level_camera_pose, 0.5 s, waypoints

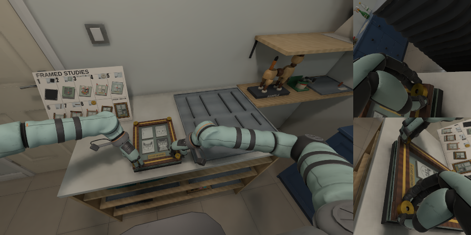R 12 537 288, 0 100 -1, -95 0 31, 17, tips 12 24 104, 21 54 105, 5 54 105. L -165 536 252, 0 100 1, -84 0 55, 17, tips 13 -24 104, 21 -53 105, 5 -54 105. Base. Head -12 42. Camera 591, 1 72 69, 100 -1 0
R503634322500600499405500531017t500500500i500500500m500500500 L459634313500600501416500555017t500500500i500500500m500500500 B500500500 E500500

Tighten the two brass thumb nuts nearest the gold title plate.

R503635322499600500417500555002t503517495i498492498m500491497 L459635313500600500434500576001t501484494i498509497m500505497
